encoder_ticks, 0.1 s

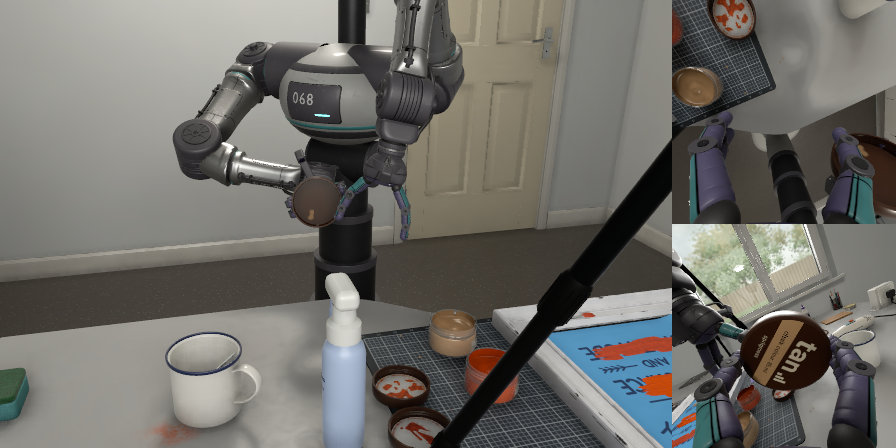R joints 62 2 72 108 -43 81 30, 308 132 945, 83 54 15, 56 -76 -35, 65, tips 0 -38 97, 8 38 98, -8 40 98. L joints 150 7 -13 119 28 -26 70, 315 226 930, 15 -17 -97, 32 -92 21, 82, tips 0 47 96, 8 -46 97, -8 -46 97. Torso joints 302. Camera 997 579 1219, -80 -48 -36, -52 86 0
2757,2076,2862,3277,1561,2967,2391,65,0,-38,97,8,38,98,-8,40,98,3753,2128,1901,3405,2370,1747,2846,82,0,47,96,8,-46,97,-8,-46,97,302

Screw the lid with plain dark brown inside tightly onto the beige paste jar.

2796,2086,2867,3321,1663,2974,2288,51,0,-13,95,8,20,98,-8,20,99,3752,2142,1925,3499,2404,1948,2836,82,0,47,97,8,-47,97,-8,-46,97,302
